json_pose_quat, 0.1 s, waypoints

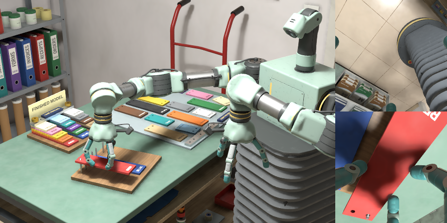R 659 -281 921, 9 5 -100, 82 57 10, 61, tips 0 -45 146, 29 21 146, -29 21 146. L 427 150 1050, 0 0 -100, 0 -100 0, 142, tips 0 82 147, 71 -41 147, -71 -41 147. Base. Camera 1285 1147 1840, -48 -77 -43, -85 53 -1
{"right": {"position": [0.659, -0.281, 0.921], "rotation": [0.028, 0.464, 0.884, 0.041], "gripper": 0.061, "thumb": [0.000, -0.045, 0.146], "index": [0.029, 0.021, 0.146], "middle": [-0.029, 0.021, 0.146]}, "left": {"position": [0.427, 0.150, 1.050], "rotation": [0.000, -1.000, 0.000, 0.001], "gripper": 0.142, "thumb": [0.000, 0.082, 0.147], "index": [0.071, -0.041, 0.147], "middle": [-0.071, -0.041, 0.147]}, "base": [0.000, 0.000, 0.000]}

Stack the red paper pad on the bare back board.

{"right": {"position": [0.658, -0.280, 0.887], "rotation": [0.021, 0.465, 0.884, 0.040], "gripper": 0.047, "thumb": [0.000, -0.038, 0.145], "index": [0.030, 0.018, 0.145], "middle": [-0.028, 0.016, 0.145]}, "left": {"position": [0.427, 0.151, 1.050], "rotation": [0.000, -1.000, 0.000, 0.000]}}
